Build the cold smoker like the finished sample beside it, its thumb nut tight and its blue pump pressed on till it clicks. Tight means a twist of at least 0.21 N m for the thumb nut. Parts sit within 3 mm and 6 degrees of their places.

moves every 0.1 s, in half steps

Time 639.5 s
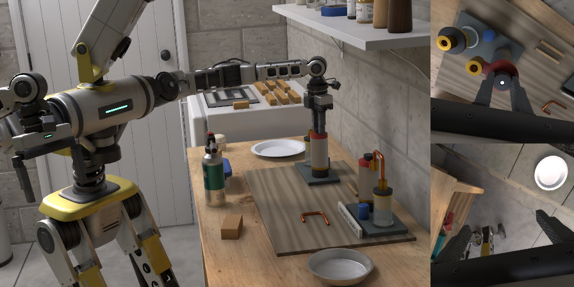C517 R411608540516597484429500430110e337585552 L574646739500600500528500404027e503595750

L502500498500608500500
L502500498500608500500
L502500498500606500500
L502500498500606500500
L502498498500606500500
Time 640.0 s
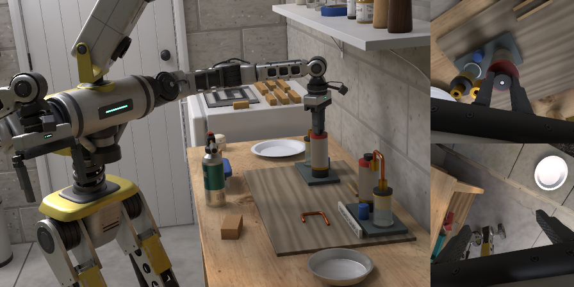C517 R411608540516597484429500430110e337585552 L574646739500600500436500423027e503595750

L502498498500606500500
L502498498500608500500
L502498498500608498500
L502498498498608498500
L502498498498608500500
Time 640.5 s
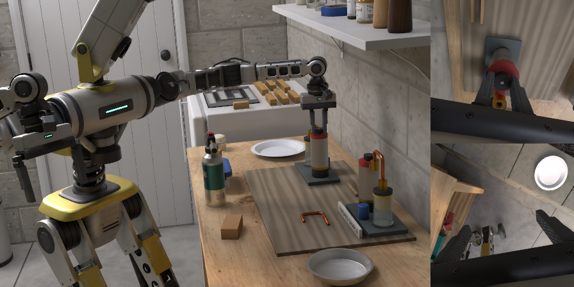C517 R411608540516597484429500430110e337585552 L574646739500600500400500510027e503594750

L502498498500608500500
L502498498500602500500
L502498500500568498500
L502498500500532498500
hold
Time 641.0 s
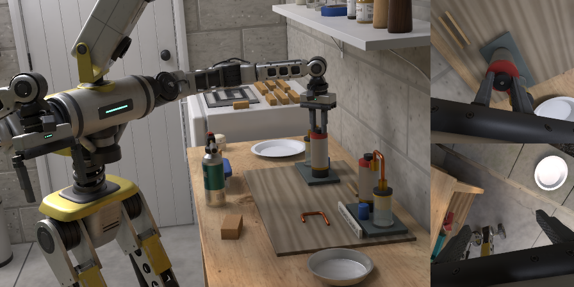C517 R411608540516597484429500430110e337585552 L574646739500600500421500562028e503594750

hold
L502498500500504500512
hold
hold
hold
L500498500
